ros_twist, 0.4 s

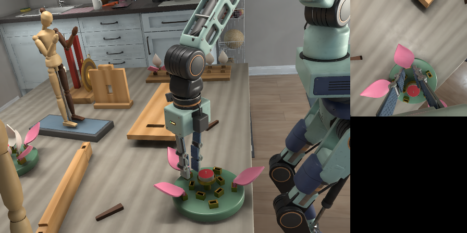R 425 433 68, 5 -4 -100, -60 -80 0, 27. Base. Camera 297 1102 564, 20 -87 -46, -98 -17 -10

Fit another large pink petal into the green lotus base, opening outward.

twist: {linear: {x: 0.008, y: -0.022, z: 0.193}, angular: {x: -0.02, y: 0.02, z: 0.02}}
gripper: {position: 0.027}
cmd_vel: {linear: {x: 0.000, y: 0.000}, angular: {z: 0.000}}
